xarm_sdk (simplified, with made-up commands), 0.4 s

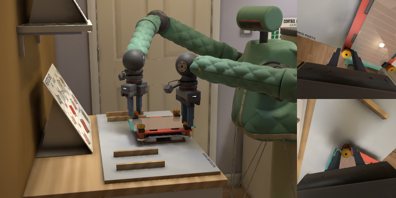R 717 301 88, 0 0 -100, -72 -69 1, 37. L 544 469 89, 0 0 -100, 18 -98 0, 37. Base. Camera 872 1803 501, -13 -96 -23, -99 14 -1
right.set_servo_cartesian([717.2, 301.5, 88.0, 179.7, 0.1, -46.3])
right.set_gripper_position(289)
left.set_servo_cartesian([543.6, 469.0, 88.7, 179.9, 0.2, 10.6])
left.set_gripper_position(289)
base.move(0.0, 0.0, 0.0)

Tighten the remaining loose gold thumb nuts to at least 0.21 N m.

right.set_servo_cartesian([717.1, 302.5, 88.5, 179.6, 0.1, 4.2])
left.set_servo_cartesian([543.7, 469.5, 89.4, 179.9, 0.3, 61.2])
